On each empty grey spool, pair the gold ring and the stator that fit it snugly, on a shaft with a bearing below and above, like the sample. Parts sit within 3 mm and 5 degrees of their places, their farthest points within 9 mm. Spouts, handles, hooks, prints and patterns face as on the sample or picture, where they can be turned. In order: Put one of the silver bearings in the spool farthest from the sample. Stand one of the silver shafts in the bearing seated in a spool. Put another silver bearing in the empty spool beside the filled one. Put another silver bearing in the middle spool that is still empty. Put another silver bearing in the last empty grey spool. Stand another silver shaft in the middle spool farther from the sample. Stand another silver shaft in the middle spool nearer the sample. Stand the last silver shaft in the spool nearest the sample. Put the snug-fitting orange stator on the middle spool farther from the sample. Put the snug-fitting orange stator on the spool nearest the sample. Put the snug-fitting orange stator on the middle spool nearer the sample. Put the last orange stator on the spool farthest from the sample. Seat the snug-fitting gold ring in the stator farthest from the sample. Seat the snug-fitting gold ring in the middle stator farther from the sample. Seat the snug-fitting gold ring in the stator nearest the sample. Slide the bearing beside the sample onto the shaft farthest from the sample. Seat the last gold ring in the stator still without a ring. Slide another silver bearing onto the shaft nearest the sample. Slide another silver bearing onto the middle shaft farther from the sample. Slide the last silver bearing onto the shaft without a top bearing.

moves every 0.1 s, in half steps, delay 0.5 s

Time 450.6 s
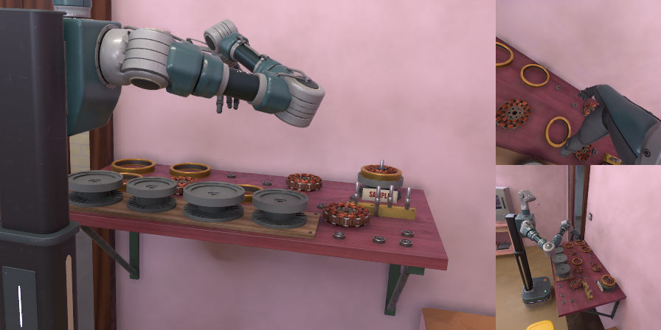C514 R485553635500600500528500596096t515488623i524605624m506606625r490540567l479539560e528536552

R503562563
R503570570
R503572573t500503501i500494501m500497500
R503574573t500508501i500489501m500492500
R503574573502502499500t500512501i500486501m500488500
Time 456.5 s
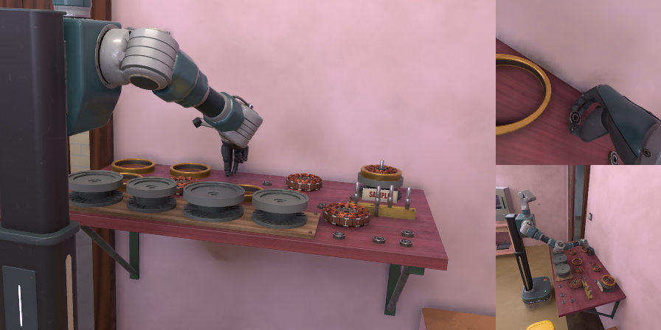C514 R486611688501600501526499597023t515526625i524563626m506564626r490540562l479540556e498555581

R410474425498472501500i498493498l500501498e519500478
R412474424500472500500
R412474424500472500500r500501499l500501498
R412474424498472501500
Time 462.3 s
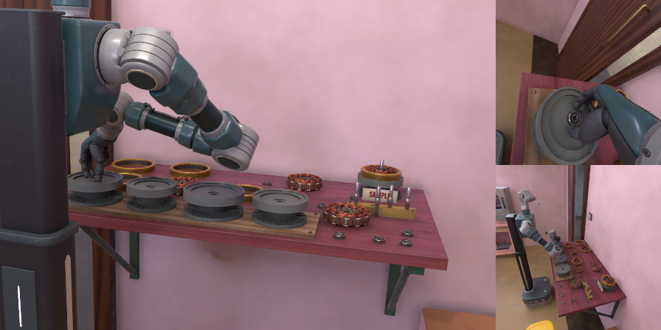C514 R397599608500600500431500573037t515521625i524572625m506573625r490541563l479540557e494568573

Rt500503500i500497500m500497500
Rt500509500i500491500m500492500
Rt500513500i500488500m500488500
Rt500504500i500496500m500497500
Rt501509497i499495498m500495498r500500499l501500499
Rt500502500i500497500m500497500r500500501l501500500
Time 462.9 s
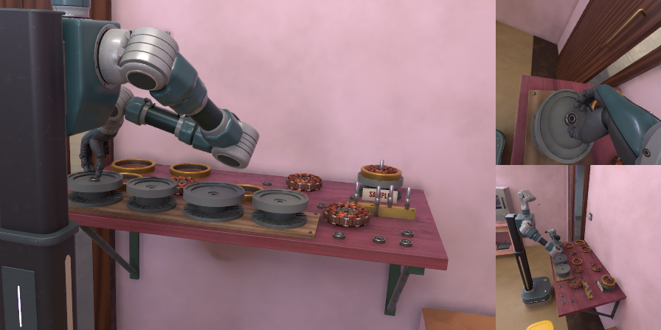C514 R397596607500600500431500573035t515522625i524572625m506572625r490540566l478539559e494568574

Rt500505499i500497500m500497500r500501500
Rt501513496i499493498m500494498r500501498l500500499
Rt500499500i500498500m500498500r500500501l500500501
Rt500502500i500498500m500498500r500499500l500499500
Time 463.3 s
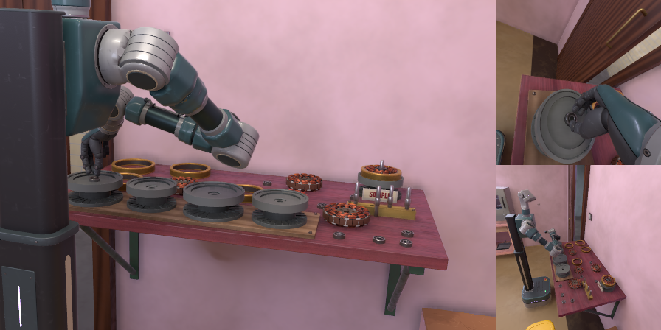C514 R397596607500600500431500573017t515531624i524563625m506564625r490540566l479539559e494568574

Rt501508497i499495499m500495498r500500498l500500499
Rt500498501i500501500m500499500r500501500l501500500
Rt500506498i500496499m500496499r500500499l500501499
Rt499492503i501504501m500504502r500500502l500500501
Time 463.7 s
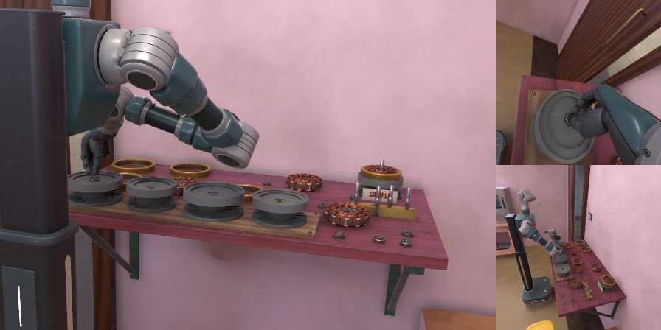C514 R397596607500600500431500573001t516541622i523556624m506558624r490541565l479539559e494568574

hold
hold
hold
hold
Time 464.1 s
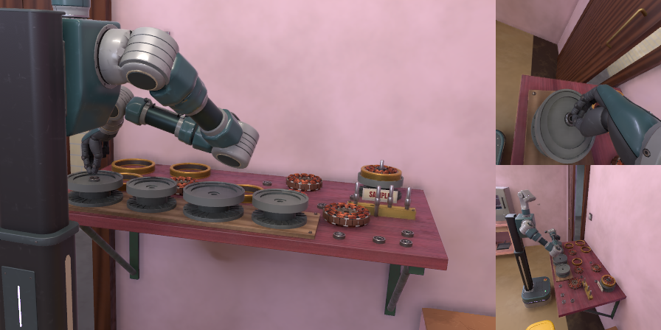C514 R397596607500600500431500573000t516541622i523556624m506556624r490541565l479539559e494568574

hold
R499504498
R499508498
R498510497
R496508498
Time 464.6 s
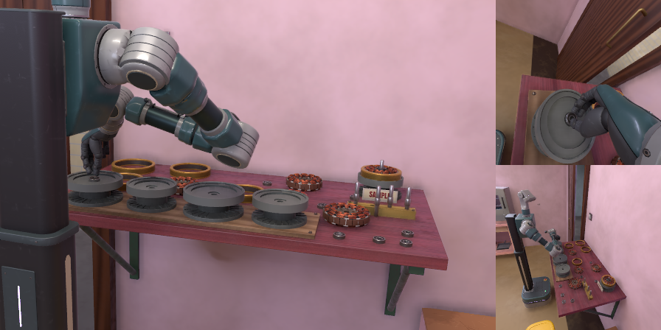C514 R397596607500600500431500573008t515535624i524559625m506559625r490540566l478539559e494568574

R496514498
R497518500
R499524498
R500528497
R500530497
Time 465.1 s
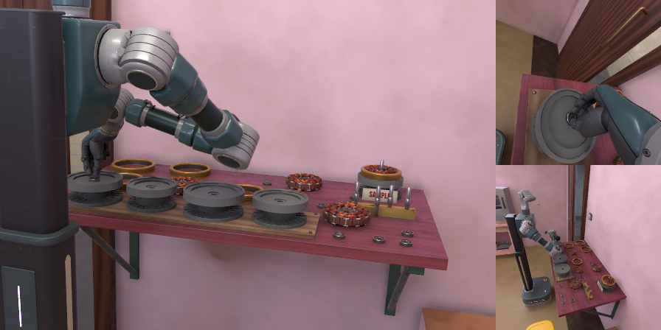C514 R398598607500600500431500573009t515535624i524559625m506559625r490540566l478539559e494568574

Ri501501501m500500501
hold
Rt501504499i500499500m500498499r500500499
R500528497t502509498i499498499m500497498r500500497l501500497
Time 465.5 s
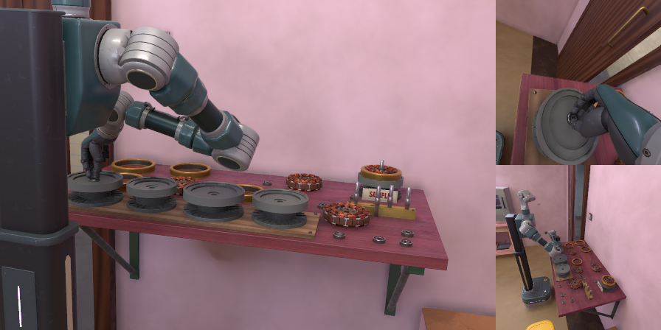C514 R397599607499600501431499573008t514535624i523558625m506559625r490540566l478539559e494569573

R499514498t502508498m500497499
R503496500499502498500l501500498
R520476510500506500500t502502500i500502501m500503501
R544462515500510500500t500492501i501508501m500508501r500500502l500500502
R577468519500516500500t499485502i501511501m500512501
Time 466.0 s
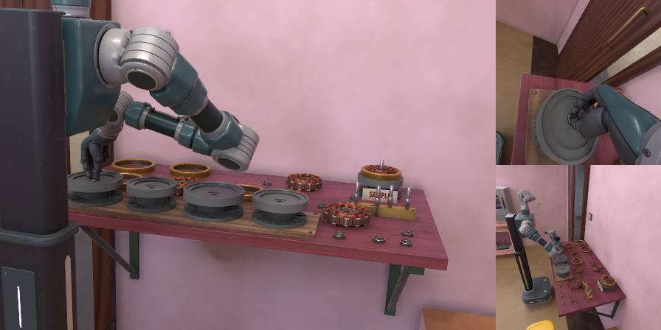C514 R397599607499600501431499573007t514535624i524557625m506558625r490540566l478539559e494569573

R599484525500522500500i501509500r500500502e576464455
R612494528500526500500l500500501
R612496528500526500500i500502500r500500501l500500501
R611498527500526500500
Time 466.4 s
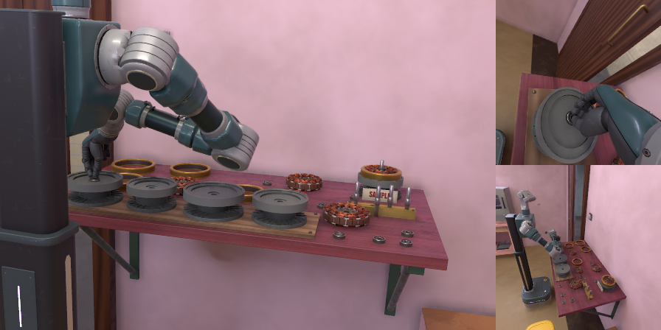C514 R400596609500600500433500574002t516540623i523557625m506557624r490540563l479539557e497567573

R612498525502526499500
R614498521502526499500
R615498519500526500500
R613496517499526498500
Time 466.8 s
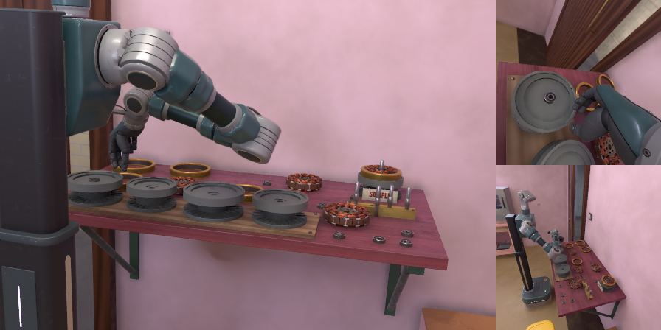C514 R421593614500600500446500584026t515527624i524567625m506567625r490540565l479539559e512560562

R615496516499526498500e540452440
R614498511502526499500
R616498510502526499500
R613496507500526500500
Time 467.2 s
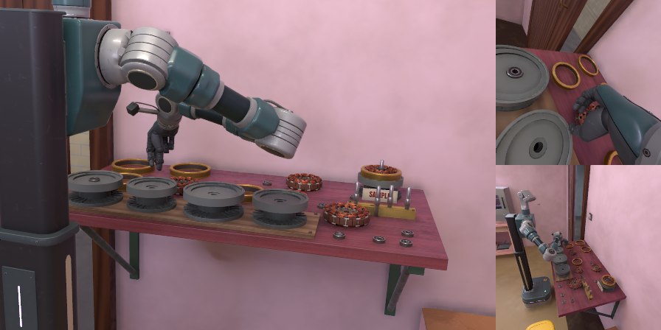C514 R444593619500600500462500593026t515526624i524568625m506568625r490540566l479539559e523553548

R615496506500526500500
R615498503499526498500
R616496500500526497500
R614496499502526499500
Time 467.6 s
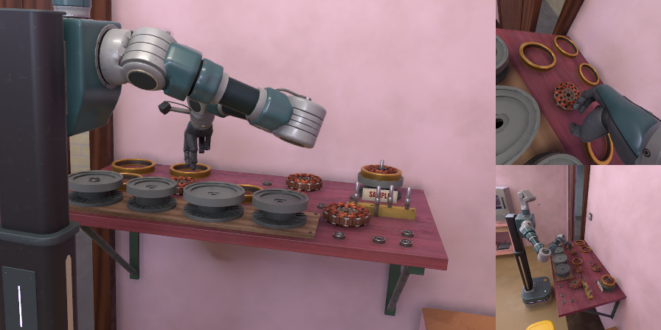C514 R468592622500600500480500598026t515526624i524568625m506568625r490540566l479539559e530544535

R615496496502526499500
R614496491500526500500
R613496490500526500500
R614496489500526500500
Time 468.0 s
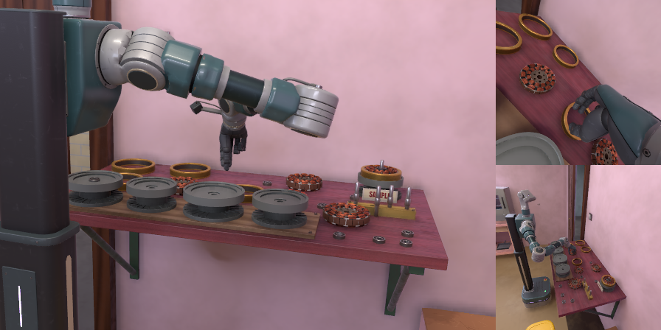C514 R492592624500600499498501600026t515526624i524568625m506568625r490540566l479539559e533536526

R615496486499526498500
R614496484500526497500
R612496483500526497500
R611496478500526500500
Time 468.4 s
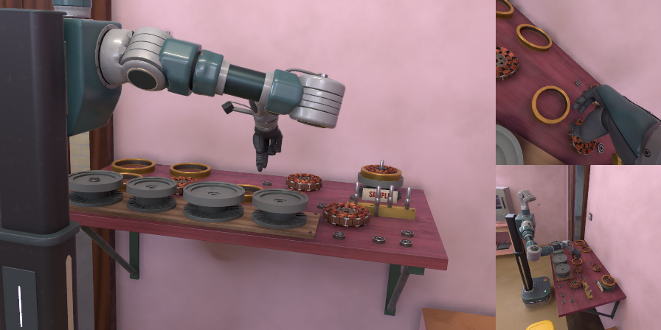C514 R517591623500600500517500599026t515526624i524568625m506568625r490540566l479539559e534531519

R612496475500526500500
R608496473502524499500e502490503
R601498474500522497500
R586500478500520497500
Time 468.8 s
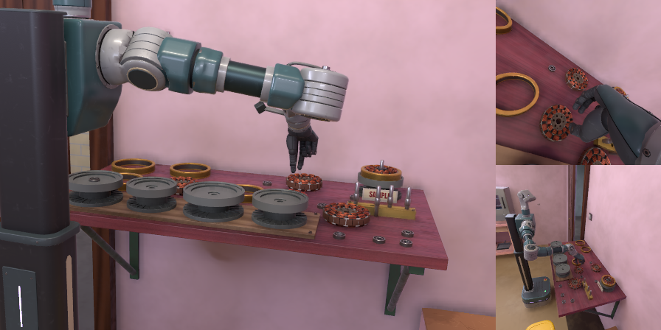C514 R541591621500600500535500594026t515526624i524568625m506568625r490540566l479539559e535528515

R565508480500516500500
R543512487500510500500
R524512492499506498500
R509506496
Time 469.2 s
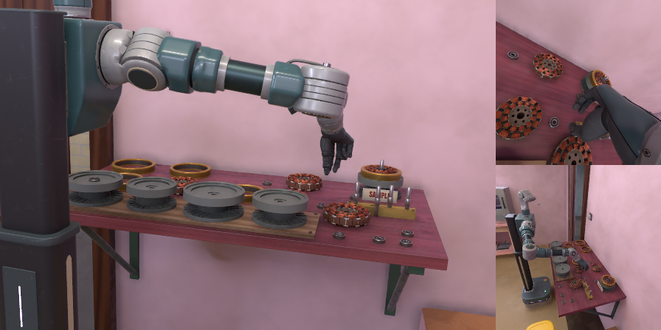C514 R564591616499600500551500586026t515526624i524568625m506568625r490540566l479539559e535526515

hold
hold
hold
hold
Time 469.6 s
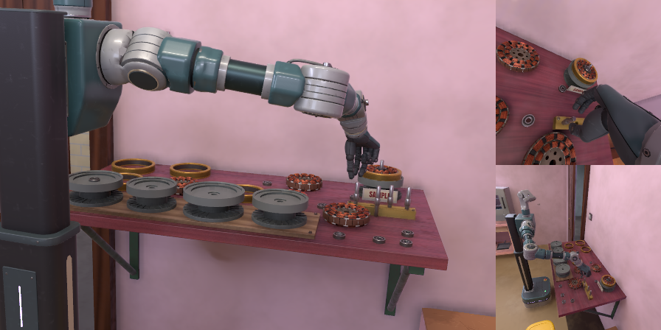C514 R577593613499600500559501581026t515526624i524568625m506568625r490540566l479539559e535528517

hold
hold
R494498499
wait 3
R496520498503502500500
R495544496
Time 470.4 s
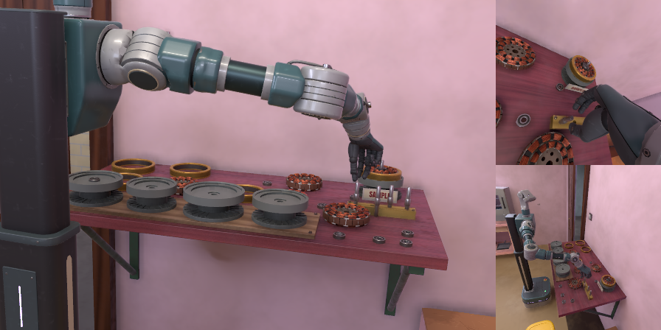C514 R578593613500600499560501580026t515526624i524568625m506568625r490540566l479539559e535528517

R493554498
R496546498
R496534498
R496526498t500504500i500498500m500498500
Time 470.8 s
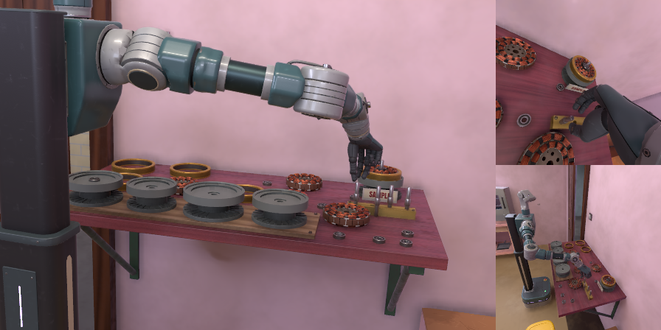C514 R578594613500600500560500580026t515526624i524568625m506568625r490540566l479539559e535528517

R496516498t500509500i500492500m500492500
R497508500t500506500i500489500m500489500
Rt500505500i500495500m500495500
Rt500505500i500495500m500495500
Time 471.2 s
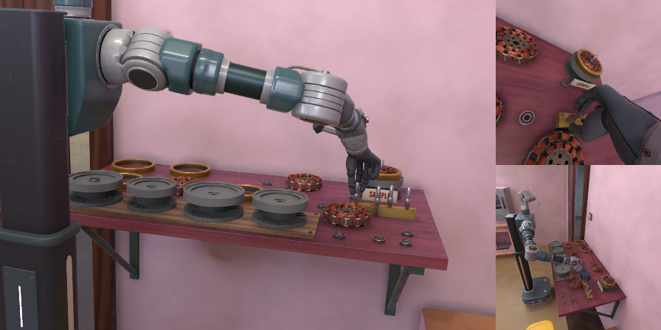C514 R577604613500600500560500580026t515526624i524568625m506568625r490540566l479539559e534531518

Rt501508498i499498499m500497498r500500499l500500499
Rt502513495i499495498m500494497r500500497l501500497
Rt501510496
Rt501510496r500500497
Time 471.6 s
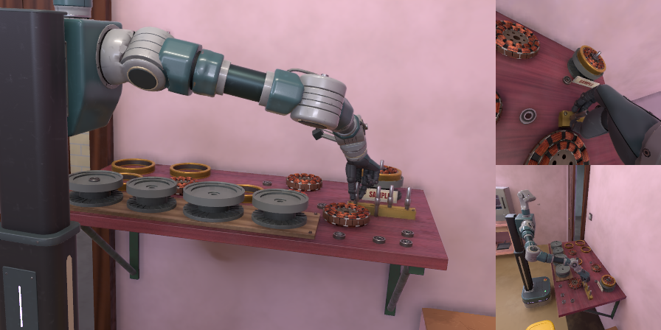C514 R577607613500600500560500580011t515533625i524559625m506559626r490540566l479539559e534533519

Rt501514495i499494498m499492496r500500497l501500497
hold
Rt501515495i499493498m499491496r500500497
Rr500500497l500500498
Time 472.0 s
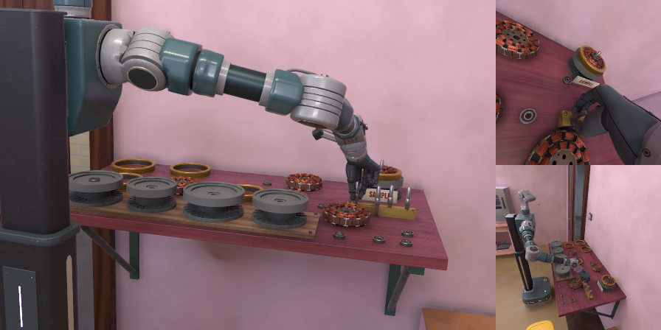C514 R577607613500600500560500580007t516536624i524558625m506559625r490540564l479539557e534533519

hold
R496490498
R496482498t500514495r499501498l500501499
R499472498
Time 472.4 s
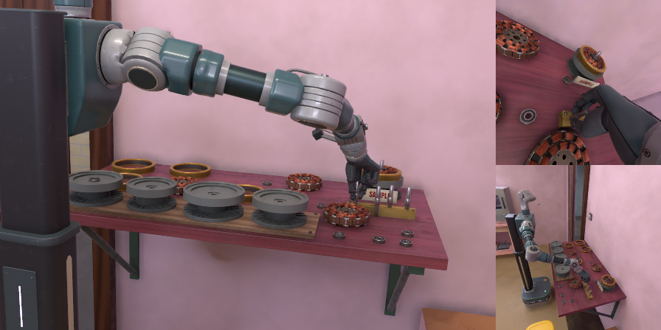C514 R577607613500600500560500580006t516537624i524557625m505559625r491540561l480539554e534533519

R497462500
R496442498501500502500t500515495m500490496r500501499l500501499
R487428500501498502500t500517493i498493497m500489495
R460426507500492500500t501520492i498492497m500488495r500501499l500501499
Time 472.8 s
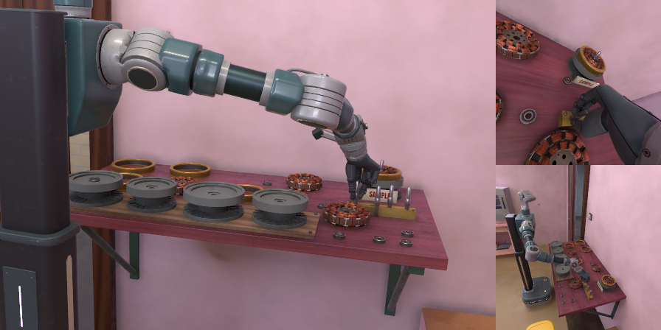C514 R577606613500600500560500580006t516537624i524557625m505559625r490540558l479539553e534532519

R426438518500486500500i498491496m500488494r500501499
R400462523500482500500r500502499
R388480525500478500500i498492497
R384492523500478500500
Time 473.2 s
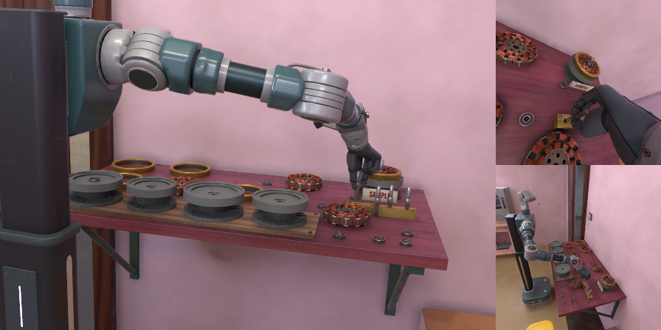C514 R577595613499600501560500580005t515537624i524556625m505559625r490541557l478541551e535528516

R386494521500478500500
R382494519501478502500t501519492
R382492517501476502500
R381492515501476502500t500518493
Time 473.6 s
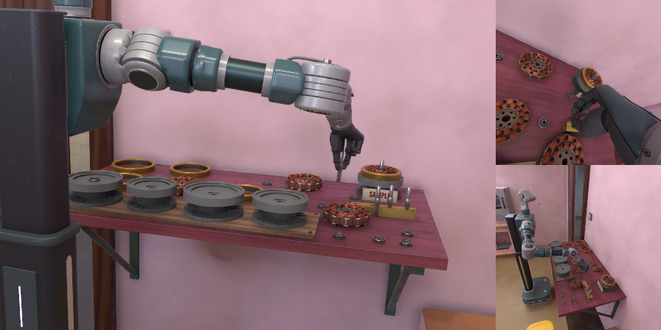C514 R559587617499600501550500587005t515537624i524556624m505559625r490543556l478541551e535525514

R381492512500478500500e500510520
R382494509500478500500
R380492508500478500500
R381494505501476502500
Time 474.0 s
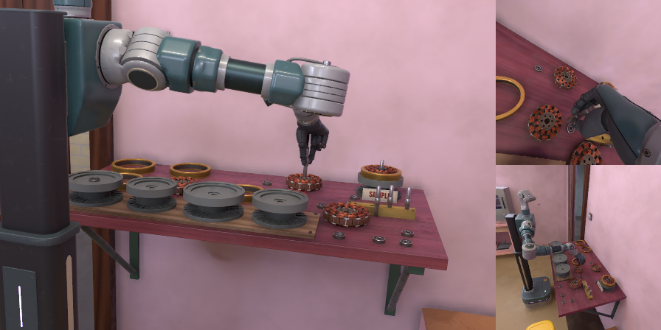C514 R535585621499600501535499594005t515537623i524556625m505559625r490543556l478541551e535527515

R381492505503476500500
R382492499500478500500
R380492498500478500500
R382492497500478500500
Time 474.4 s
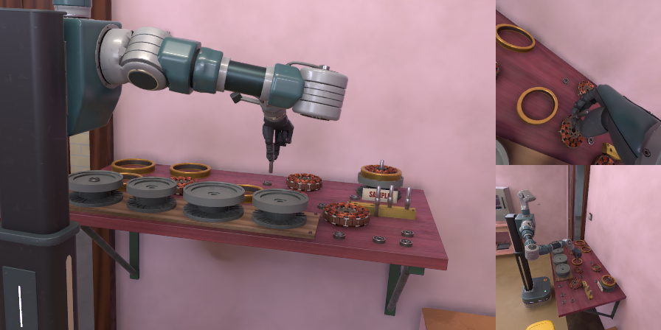C514 R511584623499600501520499598005t515537624i524556624m505559625r490543556l478541551e534530520

R381494495501476502500t500517493i498493497e485530554
R380494491501476502500e480526560
R380494488500476500500
R381492485500478500500
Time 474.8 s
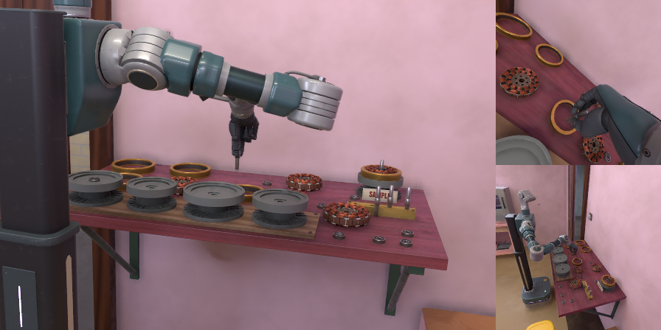C514 R488583623499600502504498600005t515537624i523556624m505559625r490543556l478541551e533536528

R382492484500478500500t501519492
R383494481500478500500
R381494479500478500500
R382492477501478502500
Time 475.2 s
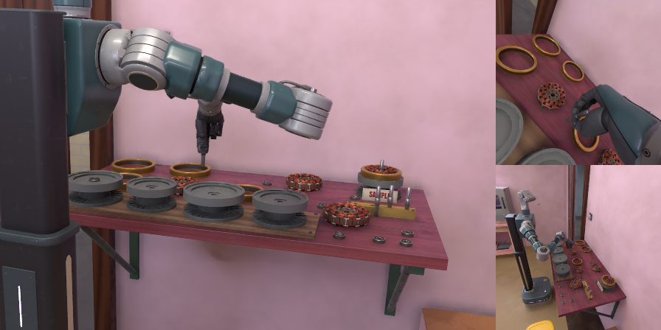C514 R463582622498600502487498599005t514537623i523556624m505559625r490543556l478541551e529543541

R383492475501476502500t500520492i499491497m500487494
R384494473500476500500e434522575
R384494470500478500500e427518576
R389494469500480500500
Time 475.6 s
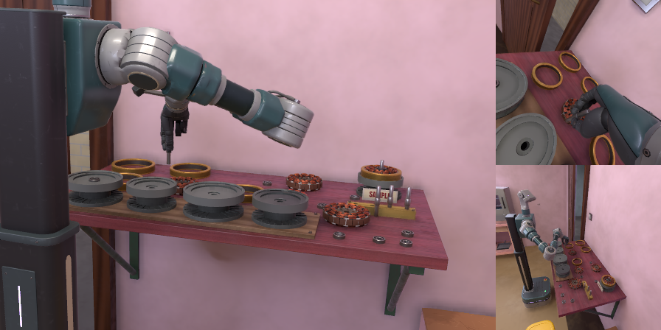C514 R440580618498600502472497596005t514537623i523556624m505559625r490543556l478541551e520551557

R396498469500480500500t501518492i498494497
R417514473500484500500t501517493
R441528479503488500500
R468532487
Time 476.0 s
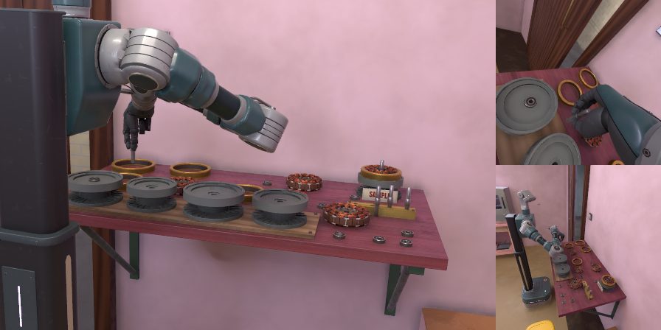C514 R416579613498600502457497590005t514537623i524555624m506559625r490543556l478541551e506557573

R485524494t501520492i498493497m500487493
R494514499
hold
hold
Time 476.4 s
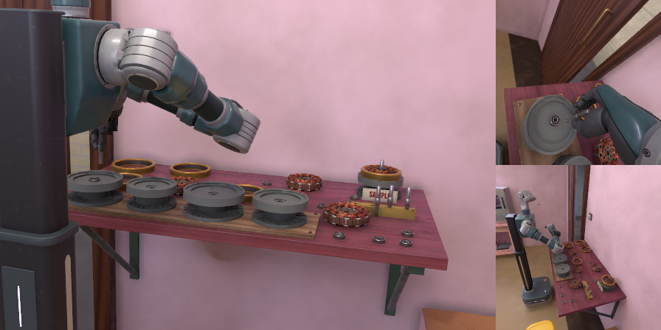C514 R399582608498600503446497584005t514537623i523556624m506559625r490543556l478541551e493561581

hold
hold
hold
hold
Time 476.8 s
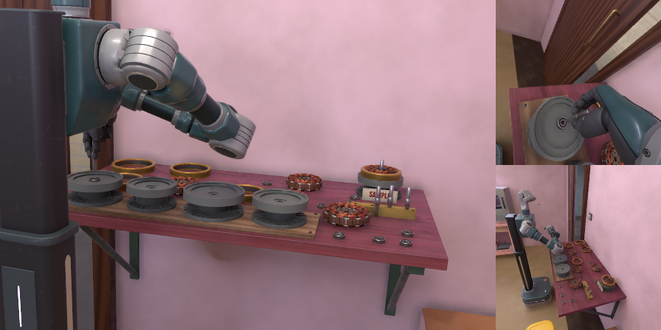C514 R398585607497600503446496584005t514537623i523556624m506559625r490543556l478541551e492563580

hold
R498500497
Rm499486492
R499500498
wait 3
R494508505486500491500
R488518511471498482500
R485520516466498478500
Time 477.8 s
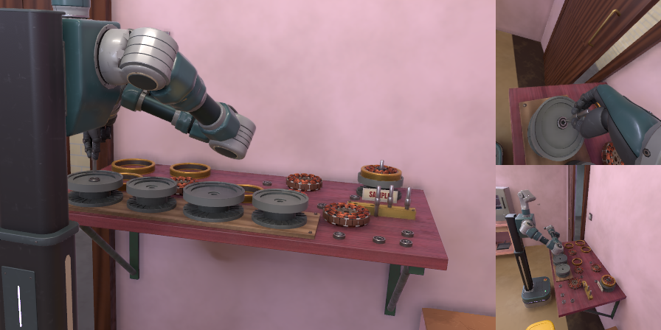C514 R398585607497600503446496584005t514537623i523556624m506559625r490543556l478541551e492563580

R485518514469500479500
R490514507479500486500
R496510501
R498506501501500502500
R498504501509500506500
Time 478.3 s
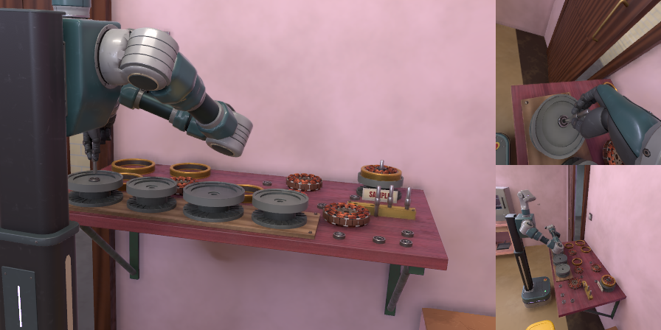C514 R397588608505599490445511583005t514537623i523556624m506559625r490543556l478541551e486561585

R501502494518500511500
R506500485526500515500
R513500480530500517500
R511502479529500518500
